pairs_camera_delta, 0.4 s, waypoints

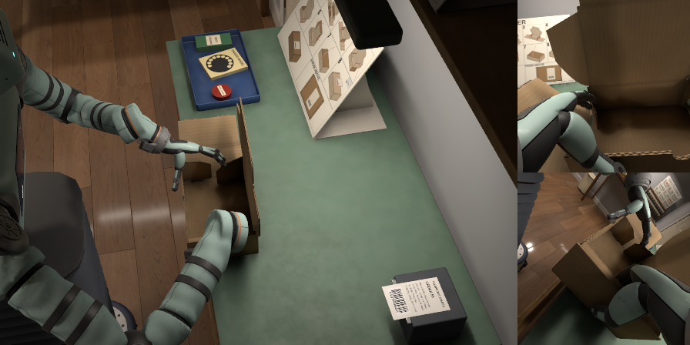R -72 166 1546, 8 69 71, -12 -70 70, 4, tips 13 32 103, 17 49 104, 3 50 104. L -134 16 1643, 34 92 21, -88 39 -28, 81, tips 13 22 96, 20 -103 95, 2 -106 95. Base. Camera 2095, -1 -66 -75

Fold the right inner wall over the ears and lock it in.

R: position x=-1 y=+5 z=+3 rotation rx=+8.5 ry=+9.5 rz=-8.5 grip=-4 thumb thumb_x=+2 thumb_y=+12 thumb_z=-4 index index_x=+0 index_y=-6 index_z=-2 middle middle_x=+0 middle_y=-4 middle_z=-1 | L: position x=+0 y=+1 z=+0 rotation rx=-0.1 ry=-0.1 rz=+0.2 thumb thumb_x=+0 thumb_y=+3 thumb_z=-1 index index_x=-2 index_y=-1 index_z=+0 middle middle_x=+2 middle_y=+1 middle_z=+1 | base forward=+0 left=+0 turn_left=+0.0
